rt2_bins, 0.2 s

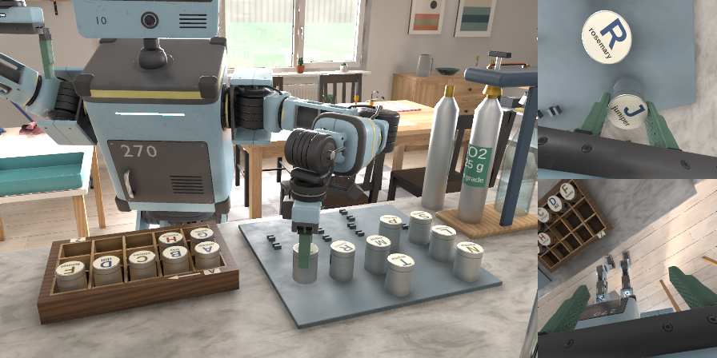R 345 -198 390, 0 0 -100, 0 -100 0, 110. L 478 376 73, 0 -1 -100, 99 -13 0, 46. Base. Camera 1223 327 505, -94 -3 -35, -3 100 1

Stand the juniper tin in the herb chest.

0 128 128 128 128 128 128 0 128 123 156 128 128 123 171 128 128 128
